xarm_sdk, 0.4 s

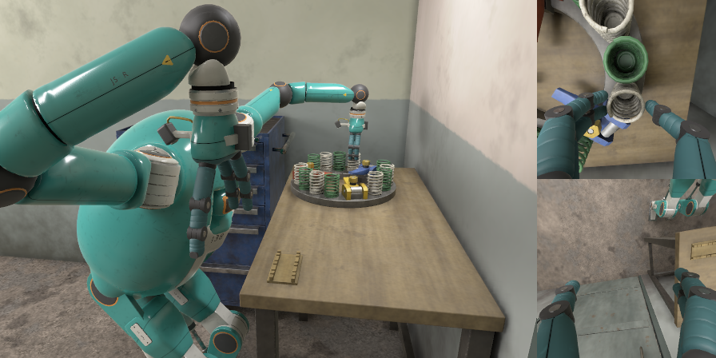R 328 -418 1069, 0 0 -100, 0 100 0, 126, tips 0 -75 146, 12 74 147, -12 74 147. L 419 658 895, -3 2 -100, 0 100 2, 51, tips 0 34 146, 12 -33 147, -12 -33 146. Base. Camera 535 -867 1287, -28 91 -31, 96 29 -2
right.set_servo_cartesian([327.7, -418.3, 1069.2, 179.8, -0.1, -179.9])
right.set_gripper_position(850)
right.move_thumb(0.0, -74.9, 145.6)
right.move_index(11.5, 73.6, 146.7)
right.move_middle(-11.5, 73.6, 146.7)
left.set_servo_cartesian([419.2, 657.8, 894.6, 178.9, -1.5, 179.8])
left.set_gripper_position(341)
left.move_thumb(0.0, 34.4, 145.5)
left.move_index(11.5, -33.0, 146.8)
left.move_middle(-11.5, -33.4, 146.5)
base.move(0.0, 0.0, 0.0)

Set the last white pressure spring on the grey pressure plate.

left.set_servo_cartesian([411.4, 658.0, 956.7, 178.9, -1.5, 179.8])
left.set_gripper_position(383)
left.move_thumb(0.0, 38.1, 145.5)
left.move_index(11.5, -36.5, 146.8)
left.move_middle(-11.5, -36.1, 146.5)
base.move(0.1, 0.0, 0.0)
